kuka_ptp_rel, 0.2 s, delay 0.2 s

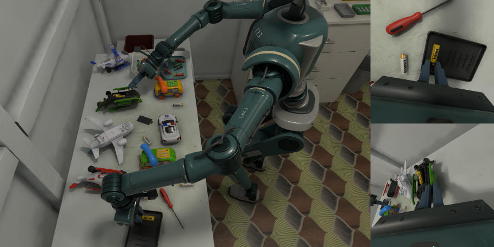R joints 80 0 -101 63 -111 17 53, 590 197 825, 45 74 -50, 56 -67 -49, 6. L joints 76 83 -92 55 -85 86 166, 315 681 770, -19 -4 -98, -24 97 1, 13. Torso joints 288. Base. Camera 77 891 1614, 22 -58 -79, -93 -36 0

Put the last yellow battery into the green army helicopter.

R: GRIP(0.1)
L: PTP_REL {A1 1.04, A2 0.20, A3 0.58, A4 0.42, A5 -1.38, A6 1.75, A7 -2.10}
L: GRIP(8.2)
